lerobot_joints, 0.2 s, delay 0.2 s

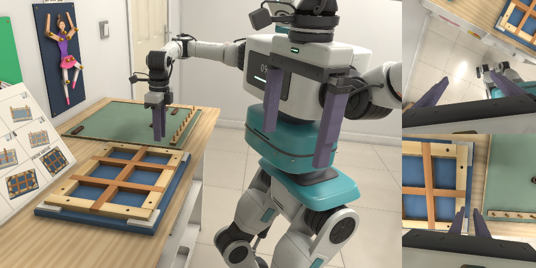R joints 89 63 -89 123 -91 90 98, 376 -260 78, 0 0 -100, -62 -78 0, 26. L joints 6 127 23 118 136 -94 35, 301 323 313, 0 0 -100, 0 -100 0, 128. Torso joints 316. Base. Camera 634 703 537, -36 -84 -41, -92 38 3
{"right_j1.pos": 88.8, "right_j2.pos": 63.3, "right_j3.pos": -89.2, "right_j4.pos": 123.1, "right_j5.pos": -90.7, "right_j6.pos": 90.0, "right_j7.pos": 98.2, "right_grip.pos": 21, "left_j1.pos": 5.8, "left_j2.pos": 127.2, "left_j3.pos": 22.8, "left_j4.pos": 117.6, "left_j5.pos": 136.0, "left_j6.pos": -94.3, "left_j7.pos": 35.4, "left_grip.pos": 100, "t1.pos": 315.6, "forward.pos": 0.0, "left.pos": 0.0, "turn_left.pos": 0.0}

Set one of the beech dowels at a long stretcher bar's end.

{"right_j1.pos": 86.6, "right_j2.pos": 79.7, "right_j3.pos": -89.1, "right_j4.pos": 133.7, "right_j5.pos": -92.2, "right_j6.pos": 88.6, "right_j7.pos": 92.4, "right_grip.pos": 15, "left_j1.pos": 5.7, "left_j2.pos": 127.2, "left_j3.pos": 22.8, "left_j4.pos": 117.6, "left_j5.pos": 136.0, "left_j6.pos": -94.3, "left_j7.pos": 35.4, "left_grip.pos": 100, "t1.pos": 315.6, "forward.pos": 0.3, "left.pos": 0.0, "turn_left.pos": 0.0}
